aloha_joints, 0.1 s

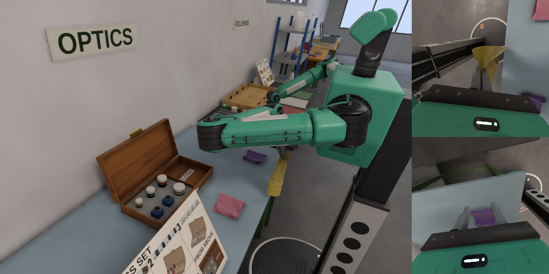R joints 93 78 -124 116 -98 56 -52, 432 -412 138, 1 14 -99, -100 0 -1, 50. L joints 79 25 -98 133 -82 81 3, 245 47 246, -43 1 -90, 88 -24 -42, 3. Torso joints 771. Base. Camera 155 1039 829, 38 -79 -48, -88 -46 6
[1.374, 0.438, -1.711, 2.325, -1.434, 1.407, 0.050, 0.02, 1.622, 1.361, -2.168, 2.022, -1.707, 0.981, -0.910, 0.45, 0.771, 0.000, 0.000, 0.000]

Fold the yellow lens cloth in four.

[1.339, 0.430, -1.730, 2.335, -1.432, 1.377, 0.196, 0.00, 1.622, 1.361, -2.168, 2.022, -1.707, 0.981, -0.909, 0.45, 0.771, 0.000, 0.000, 0.000]
